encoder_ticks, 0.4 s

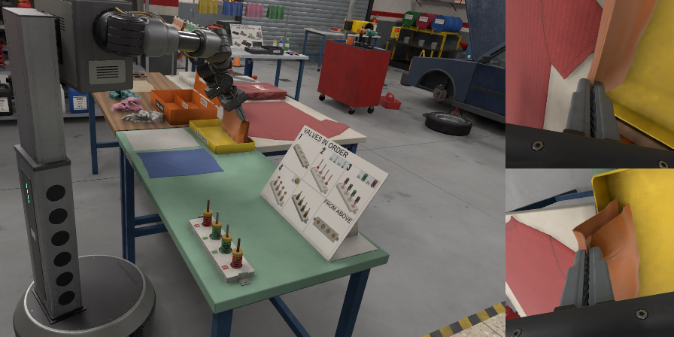R joints 86 -5 -121 51 -55 -15 -105, 725 -76 146, 51 -13 -85, -82 21 -53, 2. L joints 86 5 -124 48 -35 -1 39, 776 117 147, 52 -13 -84, -82 21 -54, 2. Torso joints 844. Base. Camera -495 -1384 697, 65 64 -41, 73 -67 11
3030,1988,671,2624,1420,1874,853,2,3028,2105,641,2599,1653,2032,2492,2,844,0,0,2048

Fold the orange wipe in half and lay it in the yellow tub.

3022,1997,676,2681,1410,1834,892,0,3022,2144,665,2683,1650,1969,2495,2,843,0,0,2048
